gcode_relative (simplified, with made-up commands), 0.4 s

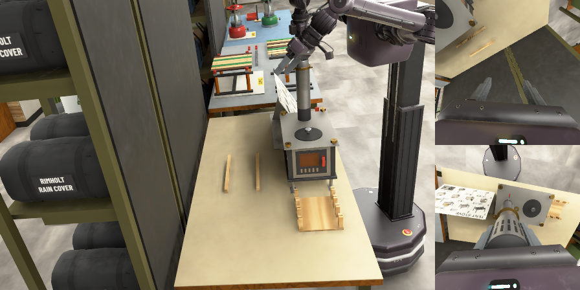R 399 45 530, 0 0 -100, -1 100 0, 59. L 573 329 566, 63 -23 -74, 64 69 33, 70. Base. Camera 980 1650 1061, -9 -87 -48, -97 18 -14

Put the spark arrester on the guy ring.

T1 G91 G1 X-1.1 Y0.7 Z-14.5 A0.0 B0.0 C0.0 S49.1
